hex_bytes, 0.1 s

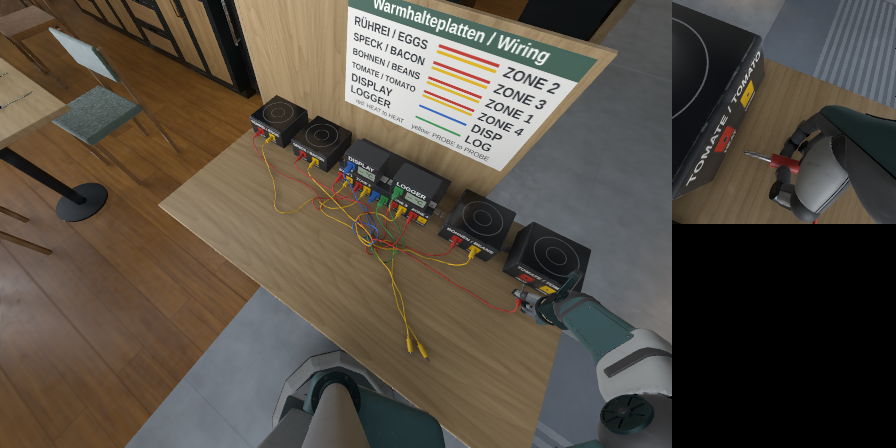R 521 749 159, -20 76 62, 60 59 -54, 1, tips 15 36 106, 20 58 108, 6 45 62. Base. Head 108 62. Camera 1579, 0 88 47, 100 0 0

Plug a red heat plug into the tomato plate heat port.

809800805803801815FFF800800800800800800800800800800800800800800
